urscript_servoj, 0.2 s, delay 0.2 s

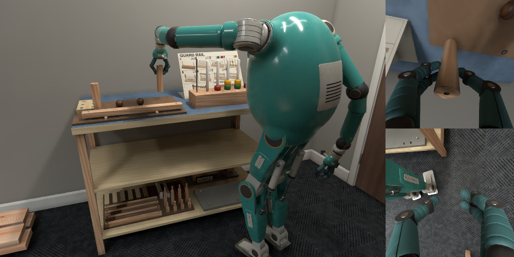R joints -33 17 -15 51 136 -15 -15, -99 -324 413, 30 13 -94, -24 -95 -21, 39, tips 0 -29 145, 12 28 147, -12 28 147. L joints 85 45 -63 53 80 -74 -78, 686 248 977, 33 -8 -94, 23 97 0, 29, tips 0 23 145, 12 -24 147, -12 -23 146. Torso joints 485. Base. Camera -697 1055 1237, 74 -56 -37, -61 -79 -1
servoj([-0.5738, 0.3030, -0.2541, 0.8987, 2.3770, -0.2590, -0.2556]) # right
rq_move(175) # right
set_thumb([0.000, -0.029, 0.145]) # right
set_index([0.012, 0.028, 0.147]) # right
set_middle([-0.012, 0.028, 0.147]) # right
servoj([1.4883, 0.7856, -1.0992, 0.9187, 1.3971, -1.2843, -1.3672]) # left
rq_move(196) # left
set_thumb([0.000, 0.023, 0.145]) # left
set_index([0.012, -0.024, 0.147]) # left
set_middle([-0.012, -0.023, 0.146]) # left
set_torso([0.485])
set_base([0.000, 0.000, 0.0000])

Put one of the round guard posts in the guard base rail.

servoj([-0.5740, 0.3030, -0.2547, 0.8976, 2.3768, -0.2587, -0.2551]) # right
set_index([0.012, 0.028, 0.146]) # right
set_middle([-0.012, 0.028, 0.146]) # right
servoj([1.5559, 0.8500, -1.0843, 1.2701, 1.4554, -1.4000, -1.2821]) # left
rq_move(226) # left
set_thumb([0.000, 0.009, 0.140]) # left
set_index([0.012, -0.012, 0.144]) # left
set_middle([-0.012, -0.013, 0.144]) # left
set_base([0.000, 0.000, -0.0001])
